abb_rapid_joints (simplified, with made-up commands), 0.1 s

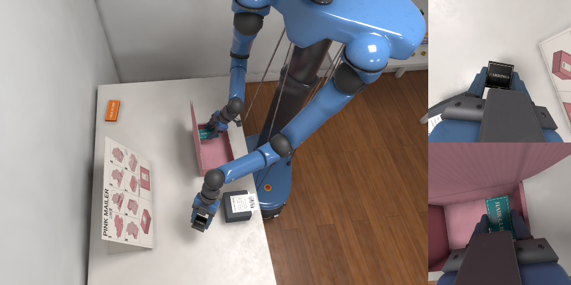R joints -33 -33 127 -30 -85 74, 296 -208 858, 39 -34 -86, -65 -76 0, 50. L joints -22 29 71 -18 -75 37, 680 52 915, 49 13 -86, 26 -97 0, 53. Torso joints 724. Base. Camera 967 260 2180, -42 -27 -87, -62 79 5
T_ROB_R: MoveAbsJ [-32.7,-32.9,127.0,-29.7,-85.2,73.7], v10, fine, tool0;
T_ROB_R: g_MoveTo 50.2;
T_ROB_L: MoveAbsJ [-21.5,28.7,71.2,-18.4,-75.1,37.4], v10, fine, tool0;
T_ROB_L: g_MoveTo 53.2;
Set_torso [724.4];
Set_base [0.0,0.0,0.0];

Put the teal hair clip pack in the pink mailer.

T_ROB_R: MoveAbsJ [-32.6,-32.4,120.6,-30.0,-79.9,76.6], v300, fine, tool0;
T_ROB_R: g_MoveTo 45.5;
T_ROB_L: g_MoveTo 48.5;
